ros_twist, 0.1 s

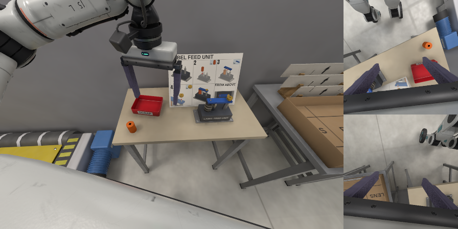R 333 -496 342, 0 0 -100, 0 100 0, 128. L 416 144 277, 0 0 -100, 0 100 0, 128. Camera 144 19 545, 61 15 -78, 24 -97 0

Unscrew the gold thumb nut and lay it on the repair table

right_twist: {linear: {x: -0.021, y: -0.014, z: 0.000}, angular: {x: 0.00, y: 0.00, z: -0.04}}
right_gripper: {position: 0.128}
left_twist: {linear: {x: 0.006, y: -0.018, z: 0.000}, angular: {x: 0.00, y: 0.00, z: -0.04}}
left_gripper: {position: 0.128}
